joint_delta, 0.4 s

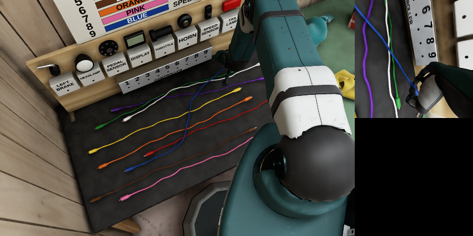R joints 65 86 80 -28 -50, 297 -545 53, -31 -42 -85, 89 -45 -10, 1, tips 18 35 106, 19 57 108, 7 45 63. Torso joints 935. Base. Camera 188 181 990, 21 -39 -90, -92 -39 -4

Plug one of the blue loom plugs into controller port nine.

R488430593543349499t501515492i503485491m500500500 B500500500
